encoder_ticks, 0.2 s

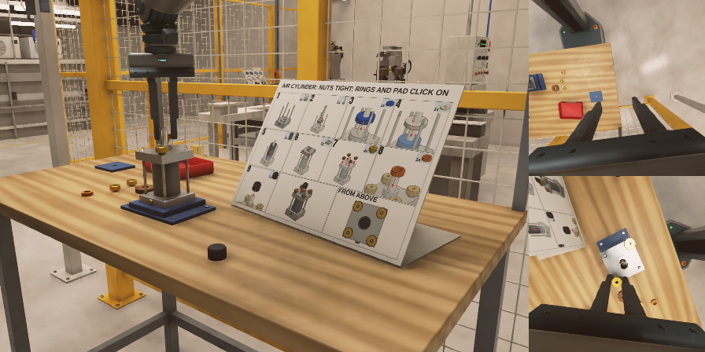R joints 96 42 -109 119 -94 75 -159, 516 -197 997, 0 0 -100, -82 57 0, 24. L joints 118 57 -93 98 -71 107 -136, 560 383 1296, -1 -1 -100, -1 100 -1, 70. Torso joints 811. Base. Camera -100 -953 1140, 76 60 -24, 62 -79 -1
3138,2529,806,3407,980,2898,243,24,3388,2693,985,3160,1235,3268,500,70,811,0,0,2048

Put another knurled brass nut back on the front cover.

3136,2529,805,3405,979,2898,243,0,3388,2693,985,3160,1235,3268,500,70,811,0,0,2048
